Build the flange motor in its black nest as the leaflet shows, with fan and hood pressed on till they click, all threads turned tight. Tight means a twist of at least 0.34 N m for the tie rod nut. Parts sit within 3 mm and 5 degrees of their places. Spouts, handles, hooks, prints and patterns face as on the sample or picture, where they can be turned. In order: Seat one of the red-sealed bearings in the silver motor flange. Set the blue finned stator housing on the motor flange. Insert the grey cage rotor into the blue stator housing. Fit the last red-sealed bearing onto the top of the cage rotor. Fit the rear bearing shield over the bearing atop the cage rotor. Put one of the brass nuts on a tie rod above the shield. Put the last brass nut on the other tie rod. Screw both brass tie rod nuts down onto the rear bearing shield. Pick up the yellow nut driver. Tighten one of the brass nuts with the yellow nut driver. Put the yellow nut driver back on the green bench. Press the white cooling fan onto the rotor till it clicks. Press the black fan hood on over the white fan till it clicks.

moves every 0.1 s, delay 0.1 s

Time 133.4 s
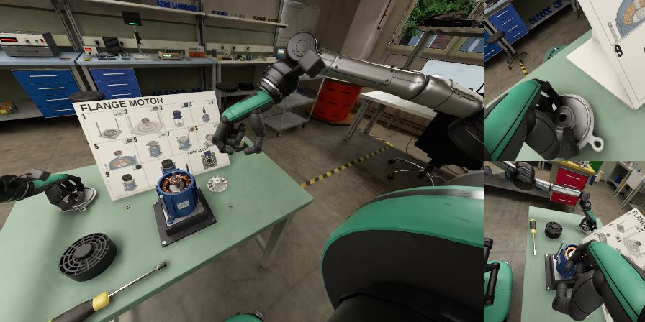C540 R500553321501596473400500495011t517528606i518565608m506544574r490540566l478539560e598518303 L371620337523597507527501404023t517480606i517428607m507456570r490460562l479461556e401572235 E467532

Lm500500497r500500497l500500498
L500501499m500500497r500500497l500500498
L500495499
L500487498500501500500t501486496m500500497r500499498l500499498
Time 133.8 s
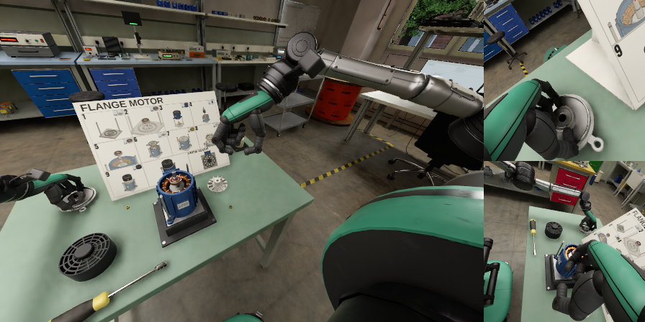C540 R500553321501596473400500495011t517528606i518565608m506544574r490540566l478539560e598518303 L371619337523597507527501404023t517480607i517428608m507456567r491460559l479461553e401572234 E467532

L502474496500503500500
L505465492501506500500
L508456487501510500500m500499498r499499499l500499499
L510451483500513500500
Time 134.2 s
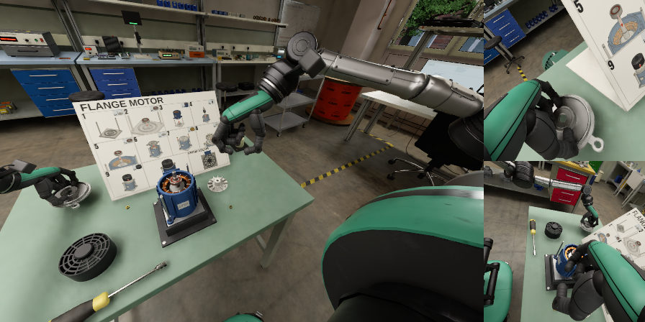C540 R500553321501596473400500495011t517528606i518565608m506544574r490540566l478539560e598518303 L373607334523597506519501402023t517480607i517428608m507456564r490459557l479460552e397571230 E467532

L513449483500514500500
L517452483500515500500r500499499l500499499
L524458485500515499500e491490494
L529463487500515499500
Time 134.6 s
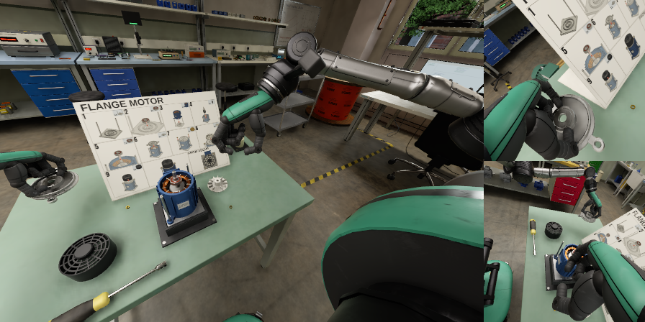C540 R500553321501596473400500495011t517528606i518565608m506544574r490540566l478539560e598518303 L380588326524597501498502400023t517480607i517428608m507455563r490458556l478458551e393567227 E467532

L536470490500515500500
L542475492499514500500
L549480493499514499500
L552483495500514499500
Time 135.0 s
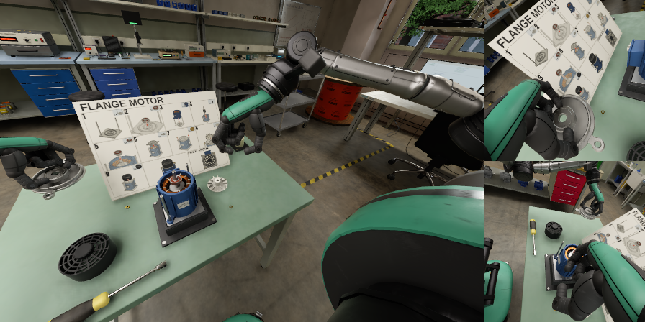C540 R500553321501596473400500495011t517528606i518565608m506544574r490540566l478539560e598518303 L397577322523597496477501403023t517480607i517428608m507455563r490458556l478458551e393566227 E467532

L553486496500515500500
L554486496500515500500
L554486495500514500500
L554486496499514499500
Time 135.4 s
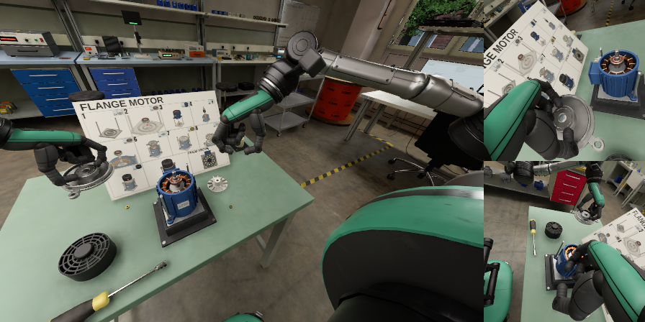C540 R500553321501596473400500495011t517528606i518565608m506544574r490540566l478539560e598518302 L419572320521597491457501410023t517480607i517428608m507455563r490458556l478458551e396568231 E467532

L553487497499514499500
L552487500500514500500
L552490506500514500500
L550493513500514500500
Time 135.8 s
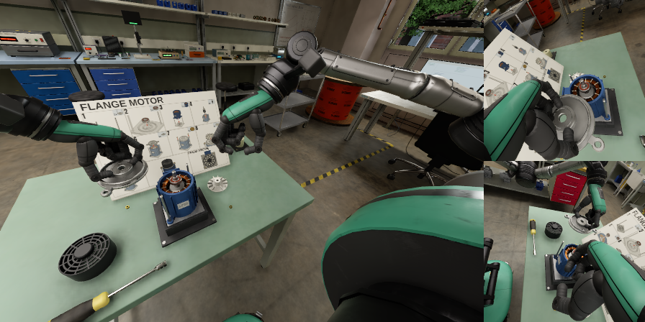C540 R500553321501596473400500495011t517528606i518565608m506544574r490540566l478539560e598518303 L439567319519597487442501419023t517480607i517428608m507455563r490458556l478458551e400567237 E467532

L547496519500513500500e519485528
L542499520500512500500e512477523
L528504515500508499500e505481513
L514510508501504499500e502493504
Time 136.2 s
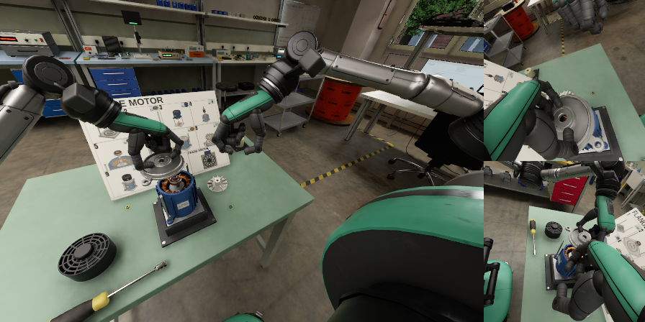C540 R500553321501596473400500495011t517528606i518565608m506544574r490540566l478539560e598518302 L459568326516597482427500432023t517480607i517428608m507455563r490458556l478458551e408559250 E467532

L504514503
L500515500500500500500
L499509500
hold
